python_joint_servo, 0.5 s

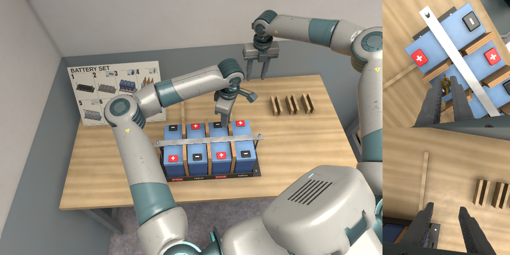R joints 112 23 -122 70 -63 77 49, 735 -199 247, 0 0 -100, -18 -98 0, 50. L joints 95 15 -86 101 95 -94 -40, 553 -11 238, 0 0 -100, -81 59 0, 17. Torso joints 677. Base. Camera 14 195 1072, 55 -7 -84, -22 -97 -6
right.servo_j([1.960, 0.399, -2.128, 1.227, -1.093, 1.344, 0.849])
right.gripper.move(0.050)
left.servo_j([1.662, 0.267, -1.507, 1.762, 1.667, -1.642, -0.705])
left.gripper.move(0.017)
torso.move(0.677)
base.move(0.000, 0.000, 0.000)

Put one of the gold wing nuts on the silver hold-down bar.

left.servo_j([1.652, 0.009, -1.498, 1.708, 1.655, -1.631, -0.756])
left.gripper.move(0.000)
